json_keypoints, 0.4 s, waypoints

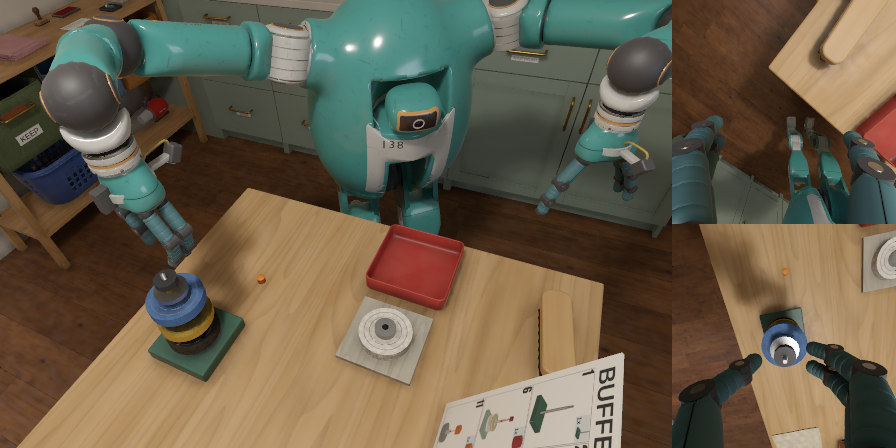R 434 -480 235, 0 2 -100, 71 70 1, 48, tips 0 -33 145, 12 32 146, -12 32 147. L 445 198 151, 1 0 -100, 0 -100 0, 126, tips 0 75 145, 12 -74 147, -12 -74 147. Base. Camera 919 -295 690, -70 10 -71, 21 97 -8
{"right": {"points": [434.8, -482.0, 354.8, 410.0, -503.8, 234.5, 458.5, -456.3, 235.1], "thumb": [0.0, -32.9, 145.4], "index": [11.5, 32.1, 146.5], "middle": [-11.5, 32.0, 146.7]}, "left": {"points": [444.2, 198.2, 270.6, 444.9, 125.2, 150.6, 444.8, 271.3, 150.7], "thumb": [0.0, 75.1, 145.4], "index": [11.5, -74.1, 146.5], "middle": [-11.5, -74.1, 146.5]}, "base": [0.0, 0.0, 0.000]}

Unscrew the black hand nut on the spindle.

{"right": {"points": [448.0, -498.2, 341.6, 422.7, -519.6, 221.4, 474.2, -475.3, 221.9], "thumb": [0.0, -33.5, 145.5], "index": [11.5, 32.9, 146.5], "middle": [-11.5, 31.9, 146.8]}, "left": {"points": [444.2, 198.3, 270.4, 444.7, 125.3, 150.4, 444.7, 271.4, 150.5]}, "base": [0.1, -0.1, 0.000]}
